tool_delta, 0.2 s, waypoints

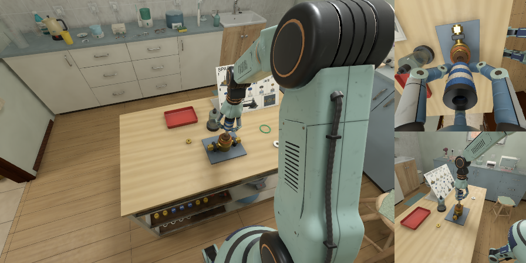R 142 568 500, 0 100 1, -35 1 -94, 37, tips 0 -26 145, 24 13 146, -23 13 146. Base. Camera 1553, 0 77 63, 100 0 0

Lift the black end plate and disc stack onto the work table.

R500499461500500500485t500507498i489495495m511495495 B500500500
